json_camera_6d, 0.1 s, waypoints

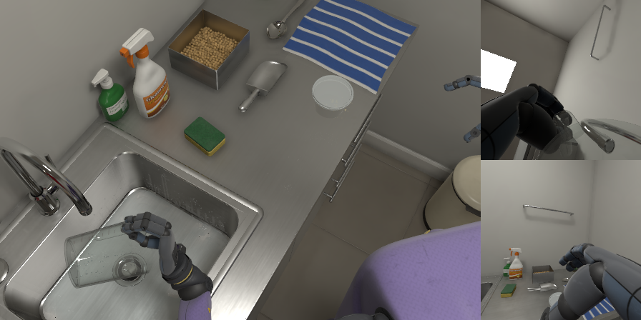R 423 -93 924, -75 27 60, -29 -95 7, 83, tips 17 -11 104, 26 92 107, 7 92 107. L -213 129 934, -91 -36 -21, -41 68 61, 1, tips 17 -29 105, 26 -45 107, 7 -45 107. Camera 1998, 0 -49 -87
{"right": {"position": [0.423, -0.093, 0.924], "rotation": [-0.595, 0.125, -0.794, -0.292, -0.954, 0.069], "gripper": 0.083, "thumb": [0.017, -0.011, 0.104], "index": [0.026, 0.092, 0.107], "middle": [0.007, 0.092, 0.107]}, "left": {"position": [-0.213, 0.129, 0.934], "rotation": [0.076, -0.640, 0.764, -0.412, 0.678, 0.609], "gripper": 0.001, "thumb": [0.017, -0.029, 0.105], "index": [0.026, -0.045, 0.107], "middle": [0.007, -0.045, 0.107]}}

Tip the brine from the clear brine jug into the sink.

{"right": {"position": [0.423, -0.093, 0.924], "rotation": [-0.594, 0.125, -0.795, -0.292, -0.954, 0.068], "gripper": 0.083, "thumb": [0.017, -0.011, 0.104], "index": [0.026, 0.092, 0.107], "middle": [0.007, 0.092, 0.107]}, "left": {"position": [-0.218, 0.140, 0.940], "rotation": [0.137, -0.679, 0.722, -0.302, 0.665, 0.683], "gripper": 0.000, "thumb": [0.021, -0.067, 0.083], "index": [0.026, -0.020, 0.088], "middle": [0.007, -0.032, 0.099]}}
